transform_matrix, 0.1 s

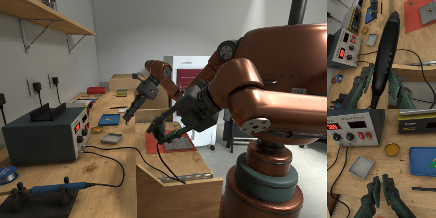R 489 -543 181, 60 -27 -75, -42 -91 0, 8. L 628 -261 227, -1 -77 -64, -36 60 -71, 37. Camera 1009 28 449, -78 -56 -29, -58 81 1
right matrix: 0.683 -0.418 0.599 0.489 -0.317 -0.908 -0.273 -0.543 0.658 -0.003 -0.753 0.181; gripper: 0.008
left matrix: -0.932 -0.363 -0.010 0.628 -0.225 0.599 -0.769 -0.261 0.285 -0.714 -0.640 0.227; gripper: 0.037

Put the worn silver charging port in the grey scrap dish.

right matrix: 0.673 -0.434 0.599 0.546 -0.326 -0.901 -0.287 -0.532 0.664 -0.002 -0.748 0.184
left matrix: -0.858 -0.511 -0.045 0.667 -0.292 0.557 -0.777 -0.219 0.423 -0.654 -0.628 0.221; gripper: 0.027
